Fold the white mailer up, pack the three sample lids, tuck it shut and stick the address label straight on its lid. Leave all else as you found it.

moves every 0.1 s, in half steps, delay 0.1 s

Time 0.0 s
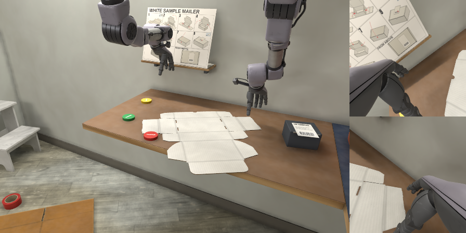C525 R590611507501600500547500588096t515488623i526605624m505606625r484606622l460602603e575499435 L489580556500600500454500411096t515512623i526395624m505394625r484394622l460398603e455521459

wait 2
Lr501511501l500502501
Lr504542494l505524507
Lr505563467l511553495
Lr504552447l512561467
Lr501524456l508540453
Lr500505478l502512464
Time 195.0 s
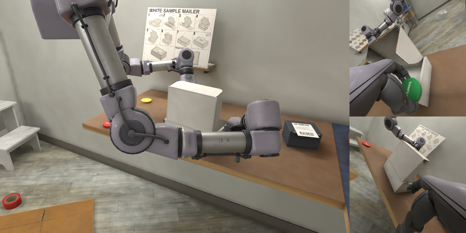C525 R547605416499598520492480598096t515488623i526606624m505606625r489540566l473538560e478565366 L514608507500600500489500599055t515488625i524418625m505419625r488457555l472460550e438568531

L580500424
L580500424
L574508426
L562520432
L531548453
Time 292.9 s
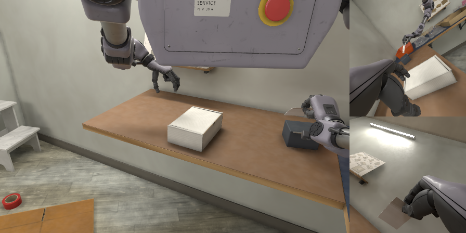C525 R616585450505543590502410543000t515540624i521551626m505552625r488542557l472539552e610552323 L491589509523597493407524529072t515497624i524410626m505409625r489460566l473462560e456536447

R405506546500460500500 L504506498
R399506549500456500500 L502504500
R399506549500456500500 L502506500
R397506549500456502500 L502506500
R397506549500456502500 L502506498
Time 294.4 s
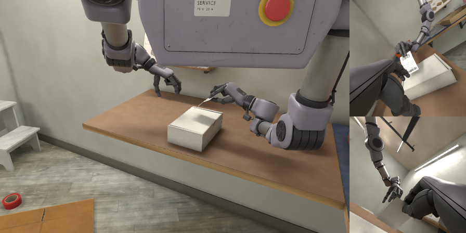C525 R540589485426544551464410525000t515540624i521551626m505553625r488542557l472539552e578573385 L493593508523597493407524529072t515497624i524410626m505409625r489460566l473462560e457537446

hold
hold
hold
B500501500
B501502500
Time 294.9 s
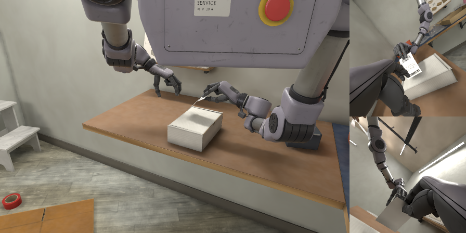C525 R533590488421544544462410521000t515540624i521551626m505553625r488542557l472539552e576572390 L493594508523597493407524529072t515497624i524410626m505409625r489460566l473462560e457537446

hold
hold
hold
hold
hold
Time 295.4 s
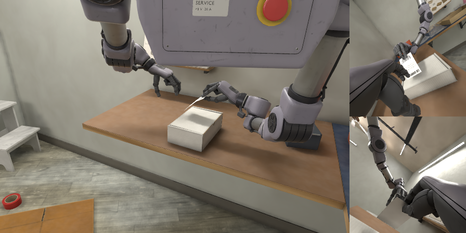C525 R533590488421544544462410521000t515540624i521551626m505553625r488542557l472539552e576572390 L493594508523597493407524529072t515497624i524410626m505409625r489460566l473462560e456537446

R498520498500504500500 L514516492
R498540496500508500500 L530532483
R502548492 L539544475
R506538494 L537542477
R512530498 L537538479
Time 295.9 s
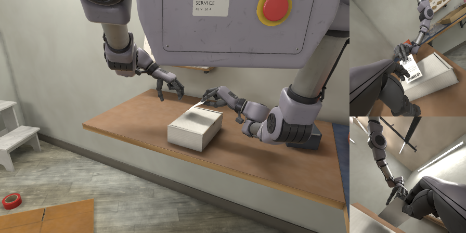C525 R533595488423544546463410523000t515540624i521551626m505553625r488542557l472539552e575572389 L497598506523597493407524529072t515497624i524410626m505409625r489460566l473462560e459541444

R516530494 L535534479
R518532490 L533532479
R516530490 L532526481
R514532494 L530522485
R512530496m500497498 L530520485
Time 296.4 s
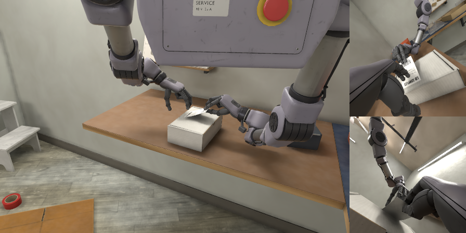C525 R536604486423544547463410522000t515540624i521551626m505553625r488542557l472539552e577572391 L506608500523597493407524528072t515497624i524410626m505409625r489460566l473462560e463546439

R508520498 L526524485
R502508498 L520528490
L512528494
L504522498
L500520500
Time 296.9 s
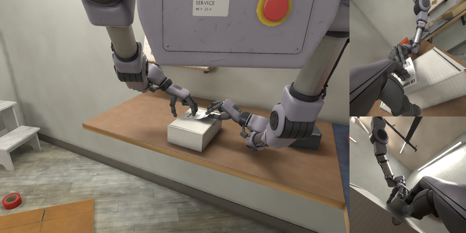C525 R538608485423544547463410522000t515540624i521551626m505552625r488542557l472539552e578571393 L512613497523597493407524528072t515497624i524410626m505409625r489460566l473462560e466547438

L500522500
L500522498
Lm500503502
Li500502500m500504502
Li500503500
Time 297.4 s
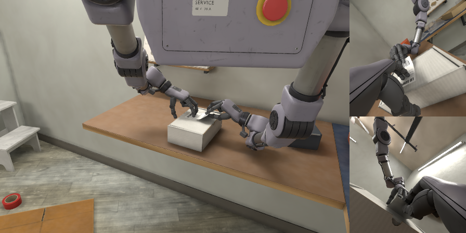C525 R538608485423544547463410523000t515540624i521551626m505552625r488542557l472539552e578571393 L512615497526596493408527529075t515497624i525408625m505406624r489460566l473462560e466545441

Lm500505502
hold
Li500503500m500506503
R502500498
Rt502507498m500498500 Li500503500m500506503
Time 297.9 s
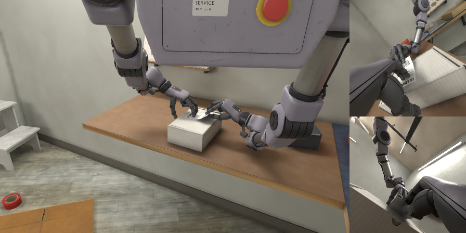C525 R538608485423544547463410523000t515540624i521551626m505552625r488542557l472539552e578571393 L512615497526596493408527529074t515497624i525409625m505407624r489460566l473462560e466545441

Lm500507503
hold
hold
R502496498t501503499i500498499m500499499 Lm500507502
R502492498t499500500i500499500m500500499
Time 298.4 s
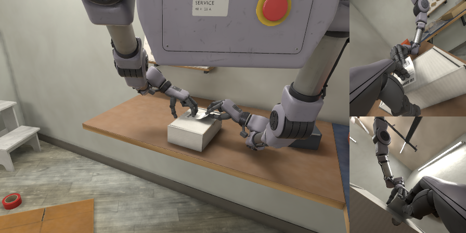C525 R538608485423544547463410522000t515540624i521552626m505552626r488542557l472539552e578571393 L512615497527596493408528529073t515497624i524411625m505408625r489460566l473462560e466545441

Rt500499500i500501500m500501500 Li500500501m500508502
hold
Rt500499500i500501500m500502501
R504500498i500504500m500502500 Li500499500m500509502
R510500494t500496499i501509500m500506500
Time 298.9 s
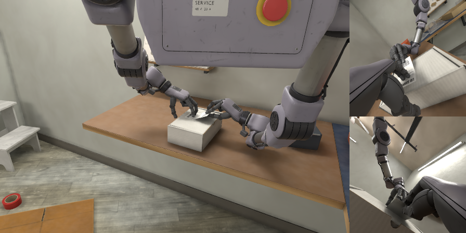C525 R538607485423544546463410523000t515538625i521550626m505553625r488542557l472539552e578572392 L512615497527596493408528529073t515497624i524411626m505408625r489460566l473462560e466545441

R520500490t501492499i502516499m500508500r500499504l500499503 Li500499499
R530498483t501490499m500508500r500499505l500498505 Lm500510501
R535498479t501493499i501508500r500498506l500498505
R543494473i500501501r500499505l500499504 Lm500517500
R555486469m500501500l500500503 Lm500521500
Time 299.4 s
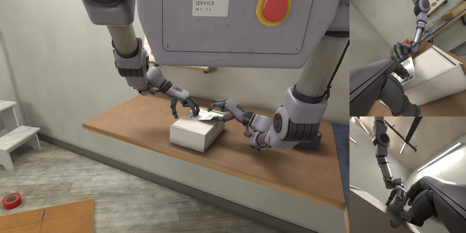C525 R542607483423544547463410522023t515525625i522565625m505563625r489541562l473538556e580572390 L513615497527596493408528529078t515497624i525407625m505400626r489460566l473462560e467545441

R565468464t501501499r500500502 Li500503500m500523499
R567456462t501503499r500500501 Li500504500m500524498
R543466473t501503499
R512486490 Li500502501m500520499
Rt500503500 Lm500520499
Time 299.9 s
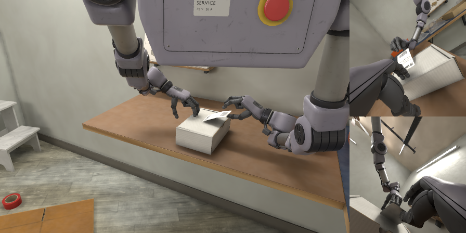C525 R555600475423544547462410523022t516526624i522564626m505563625r489540566l473538559e589573379 L514615497527596493408528529074t515497624i524410625m505405625r489460566l473462560e467545441

L492520496500498508500m500521499
Lm500522499
hold
Rt499501501 Lm500523498
hold
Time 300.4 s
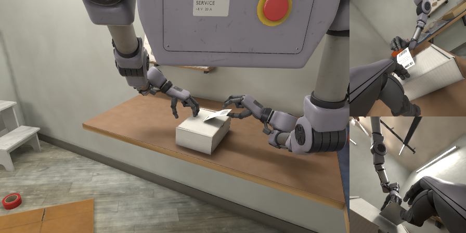C525 R555599476423544547462410522020t516529624i522564626m505563625r489540566l473538559e589573379 L513615497527596492408528529074t515497624i524410625m505406625r489460566l473462560e467544441

R496502498 Lm500523498
Lm500524498
Lm500524498
Lm500525498
Rt500499500 L490520496
Li500500501
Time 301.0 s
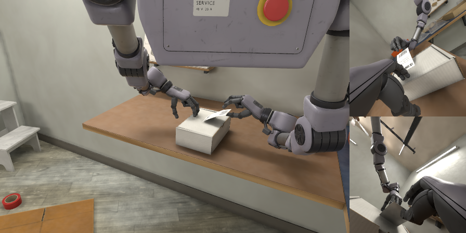C525 R555599476423544547462410522019t515530625i522564626m505563625r489540566l473538559e589573379 L514615497527596492409528529073t515497624i524410625m505407625r489460566l473462560e467544441

L490510496m500525497
L492492496i500499500m500525497
L504482488502498516500
L529482477505500526500m500509499
L549484475509500532500m500486502
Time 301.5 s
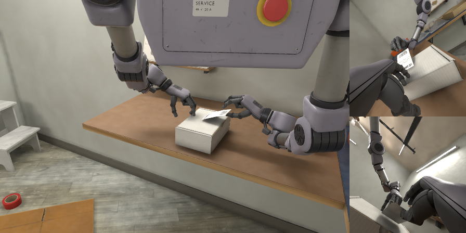C525 R554600475423544546463410523020t515529625i522564626m505563625r489540566l473538559e589573379 L513613496523597493407524528062t515497624i524410626m505431623r489460566l473462560e467549437

L549494479509500530500m500479503
L534506483507500522500m500481502
L516518492502500512500m500490501
L512512494m500496500
L516492490m500496501
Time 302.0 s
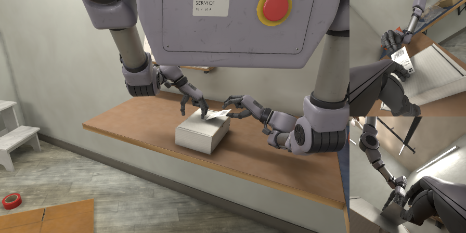C525 R555599475423544546462410523020t515529625i522564626m505563625r489540566l473538559e589573379 L522612492502600500404503529071t515497624i524410626m505413625r489460566l473462560e476556428

L532488481m500495501
L543492477500500502500
Rt501499500 L537508479m500499500
L524520487500500502500m500501500
L506522496502500502500
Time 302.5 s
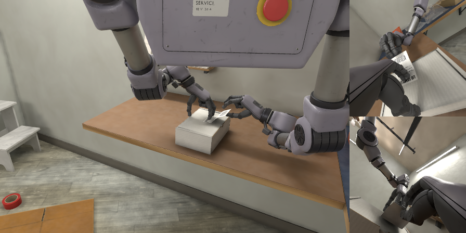C525 R555599475423544546462410523020t515528625i522564626m505563625r489540566l473538559e589573379 L529611488501600499404501529073t515497624i524410626m505408625r489460566l473462560e481558424

Rt500500499
Lt498496501
Rt500502499
Lt497495501
Lt497494501
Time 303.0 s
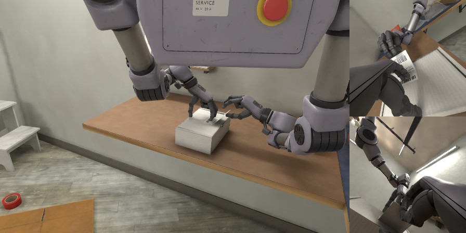C525 R554600476423544547463410522022t515527624i522564626m505563625r489540566l473538559e589573379 L530612488499600501404499529075t517500624i524410626m505409625r489460566l473462560e483558424

Rt500503500 L496518496
R506492496t500497500i500505500m500505500 L494502498496502494500t496499501i500495500m500496501
R516480490t500492500i501508500m500509500 L490476500496502488500t496503501i501491500m500491501
R526468485t500488500i501511500m500511500 L468452513496500484500t496509500i501489500m500486500
R528466485t500484500i501511500m500511500 L439444532496500484500t500512498i501490499m500487499
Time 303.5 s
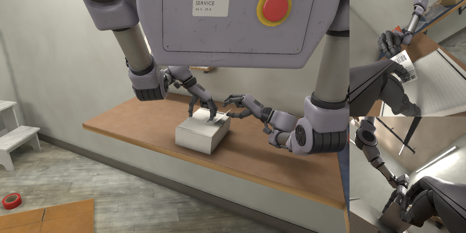C525 R556598475423544546463410522028t515525624i522568626m505568625r489540566l473538559e590573378 L529610487502600499404502529079t514499625i525405626m505405626r489460566l473462560e482558424

R526466487t500481499i501511500m500511500 L413450548496500486500t502510497i501494498m500493499
R524468487t500480498i501511500m500511500 L405456552496500486500t503506499
R526466485t500481498i501511500m500512500 L403456552496500486500
R526466485t500482498i501511500m500511500 L403458550496500486500t501500500
R526466487t500485498i501511500m500511500 L405458552496500488500
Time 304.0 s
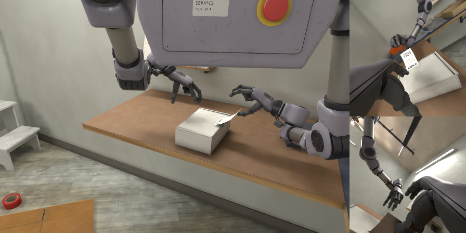C525 R563589471423544546462410523072t515498623i524585626m505585626r489540566l473538559e597572372 L510597498514599496405515529096t515512623i526398626m505393625r489460566l473462560e467552434

R526466487t501487497i501511500m500511500 L403458552496500488500
R520474490t501491497i501511499m500511500 L425466540498500490500
R512486494t501493497m500511499 L459482521
Rt500498499i501506499
Rt500501500m500504500 L504502498
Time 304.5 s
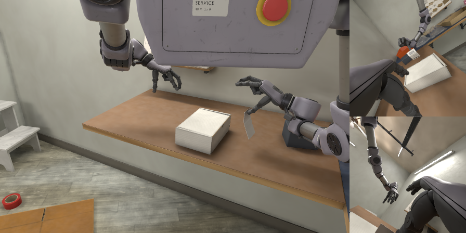C525 R568582468423544546462410523096t516480620i525601625m505601626r489540566l473538559e603570367 L491588509524597493407525528096t515512623i525399626m505393625r489460566l473462560e455537446

Rt500504501
Rt500506502
Rt499508503
Rt499509504
R502500502t500510504 L500502500
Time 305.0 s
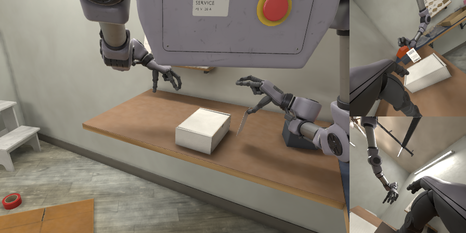C525 R568582468423544546462410523096t516484621i526606624m505607626r489540566l473538559e603570367 L491588509523597493407524528096t515512623i525399626m505393625r489460566l473462560e455538445

Rt500509503
Rt500507502
Rt500504501
Rt500501500
Rt500499500
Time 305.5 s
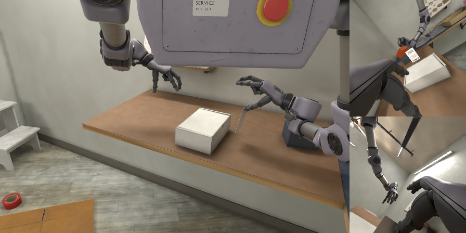C525 R568582468423544546463410523095t515495625i526606624m505607626r489540566l473538559e603570368 L491589509523597493407524528096t515512623i525399626m505393625r489460566l473462560e455538446

Rt500497499
Rt500497499
Rt500497498
Rt500497499
Rt500497499
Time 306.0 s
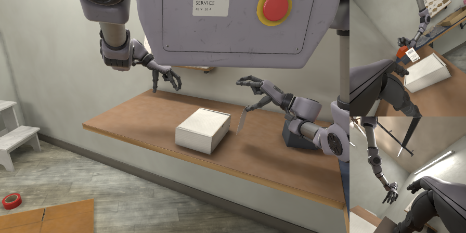C525 R568582468423544546462410523096t515493624i526606624m505607626r489540566l473538559e603570368 L491589509523597493407524528096t515512623i525399626m505393625r489460566l473462560e455538446

Rt501500500
hold
hold
hold
hold
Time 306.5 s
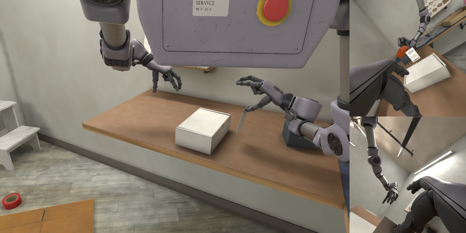C525 R568582468423544546462410523096t516492623i526606624m505607626r489540566l473538559e603570368 L491589509523597493407524528096t515512623i525399626m505393625r489460566l473462560e455538446

hold
hold
hold
Rt499500500
hold
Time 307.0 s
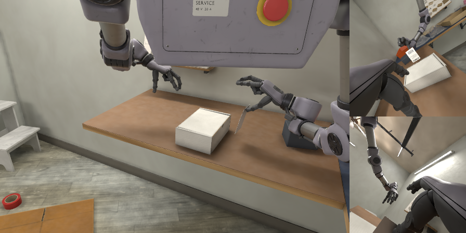C525 R568582468423544546462410523096t516492623i526606624m505607626r489540566l473538559e603570368 L491589509523597493407524528096t515512623i525399626m505393625r489460566l473462560e455538446

hold
hold
hold
hold
hold
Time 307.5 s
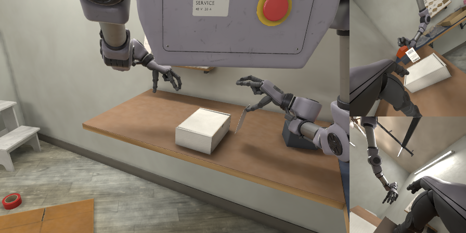C525 R568582468423544546462410523096t515492623i526606624m505607626r489540566l473538559e603570368 L491589509523597493407524528096t515512623i526399626m505393625r489460566l473462560e455538446

hold
hold
hold
hold
Rt501500500
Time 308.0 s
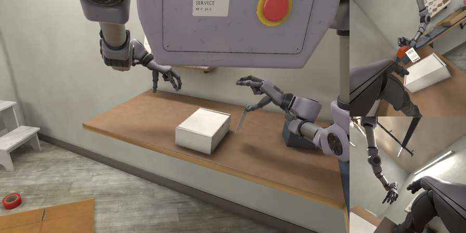C525 R568582468423544546462410523096t515492623i526606624m505607626r489540566l473538559e603570368 L491589509523597493407524528096t515512623i526399626m505393625r489460566l473462560e455538446

hold
hold
hold
hold
hold
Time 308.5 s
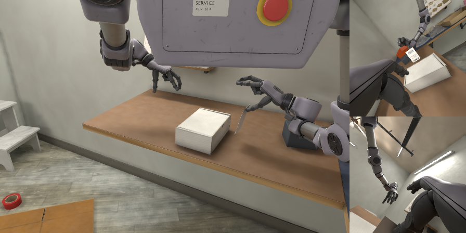C525 R568582468423544546462410523096t516492623i526606624m505607626r489540566l473538559e603570368 L491589509523597493407524528096t515512623i526398626m505393625r489460566l473462560e455538446

hold
Rt499500500
hold
hold
hold
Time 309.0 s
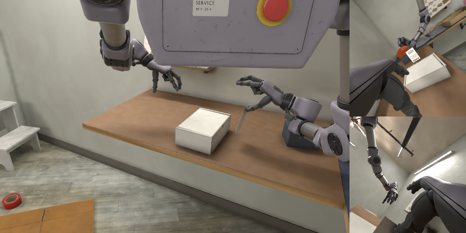C525 R568582468423544546462410523096t516492623i526606624m505607626r489540566l473538559e603570368 L491589509523597493407524528096t515512623i526398626m505393625r489460566l473462560e455538446

hold
hold
hold
hold
hold
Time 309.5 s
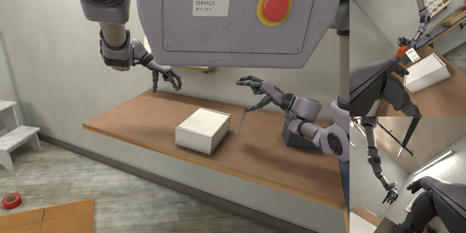C525 R568582468423544546462410523096t515492623i526606624m505607626r489540566l473538559e603570368 L491589509523597493407524528096t515512623i526398626m505393625r489460566l473462560e455538446

hold
hold
Rt501500500
hold
hold
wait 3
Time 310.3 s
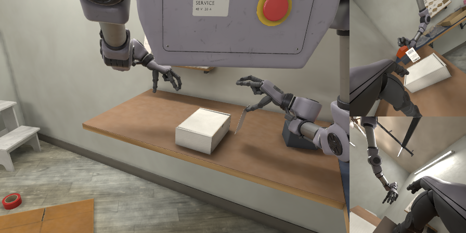C525 R568582468423544546462410523096t516492624i526606624m505607626r489540566l473538559e603570368 L491589509523597493407524528096t515512623i526398626m505393625r489460566l473462560e455538446

hold
Rt499500500
hold
hold
hold
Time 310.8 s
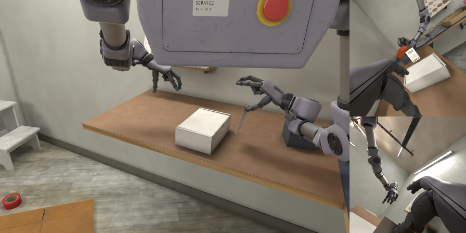C525 R568582468423544546462410523096t516492624i526606624m505607626r489540566l473538559e603570368 L491589509523597493407524528096t515512623i526398626m505393625r489460566l473462560e455538446

hold
hold
hold
hold
hold
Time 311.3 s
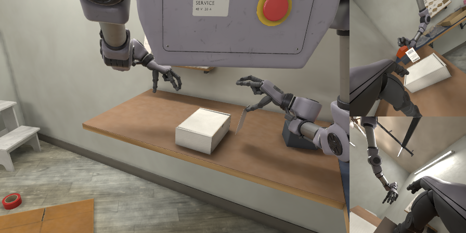C525 R568582468423544546462410523096t515492624i526606624m505607626r489540566l473538559e603570368 L491589509523597493407524528096t515512623i526398625m505393625r489460566l473462560e455538446

hold
hold
Rt501500500
hold
hold
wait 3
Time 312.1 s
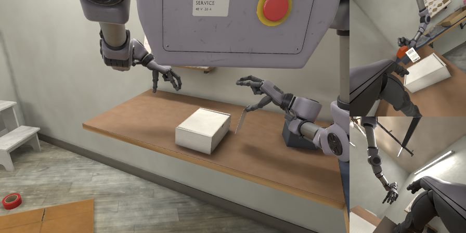C525 R568582468423544546462410523096t516492624i526606624m505607626r489540566l473538559e603570368 L491589509523597493407524528096t515512623i526398625m505393625r489460566l473462560e455538446

hold
Rt499500500
hold
hold
hold
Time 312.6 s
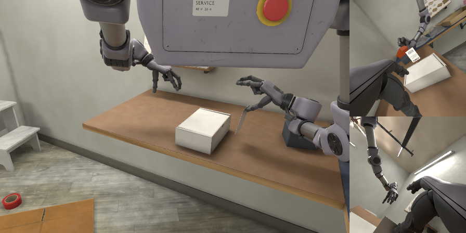C525 R568582468423544546462410523096t516492624i526606624m505607626r489540566l473538559e603570368 L491589509523597493407524528096t515512623i526397625m505393625r489460566l473462560e455538446

hold
hold
hold
hold
hold
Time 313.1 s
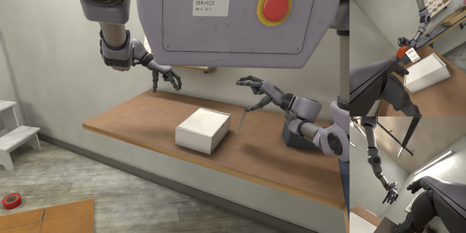C525 R568582468423544546462410523096t515492624i526606624m505607626r489540566l473538559e603570368 L491589509523597493407524528096t515512623i526397625m505393625r489460566l473462560e455538446

hold
hold
Rt501500500
hold
hold
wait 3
